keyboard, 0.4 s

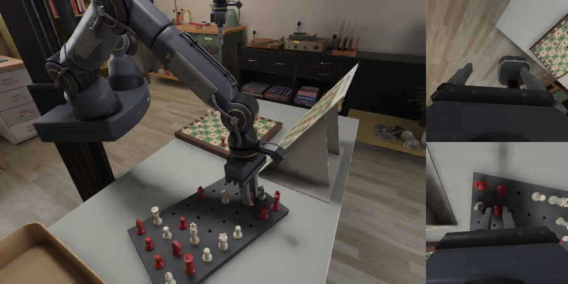R 82 422 397, 14 98 -11, -61 0 -79, 24. L 31 179 1185, 0 100 0, -2 0 -100, 110. Base. Camera 468, -1 55 84, 100 2 0

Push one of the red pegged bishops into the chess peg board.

R> x24
